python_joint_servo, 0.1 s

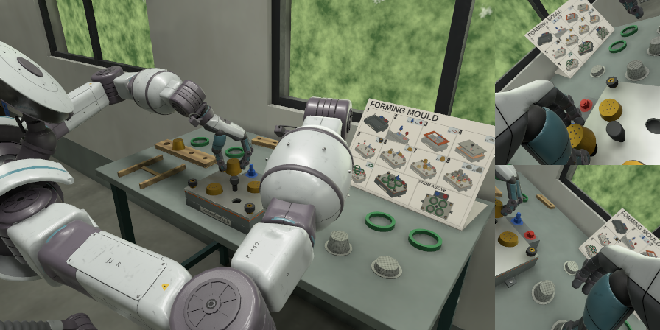R joints 137 79 -81 106 98 -71 -1, 699 -427 1036, 1 0 -100, 87 50 1, 58, tips 21 19 153, 34 97 155, 9 97 155. L joints 137 31 -88 117 68 -76 66, 680 -78 981, 2 -1 -100, -91 41 -2, 38, tips 21 -29 153, 34 -87 154, 9 -88 155. Torso joints 279. Base. Camera 37 -964 1511, 56 70 -44, 78 -63 -3
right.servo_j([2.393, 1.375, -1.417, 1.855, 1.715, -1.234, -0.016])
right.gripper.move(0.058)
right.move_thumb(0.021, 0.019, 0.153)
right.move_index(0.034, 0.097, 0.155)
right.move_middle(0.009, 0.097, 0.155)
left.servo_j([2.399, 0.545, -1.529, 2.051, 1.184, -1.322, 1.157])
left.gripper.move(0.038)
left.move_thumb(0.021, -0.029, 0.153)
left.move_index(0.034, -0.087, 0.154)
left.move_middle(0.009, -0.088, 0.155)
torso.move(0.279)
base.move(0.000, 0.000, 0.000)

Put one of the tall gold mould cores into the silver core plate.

right.move_thumb(0.022, 0.018, 0.153)
right.move_index(0.034, 0.098, 0.155)
right.move_middle(0.009, 0.097, 0.154)
left.servo_j([2.396, 0.545, -1.530, 2.054, 1.179, -1.322, 1.161])
left.gripper.move(0.024)
left.move_thumb(0.024, -0.054, 0.146)
left.move_index(0.033, -0.076, 0.151)
left.move_middle(0.008, -0.074, 0.150)
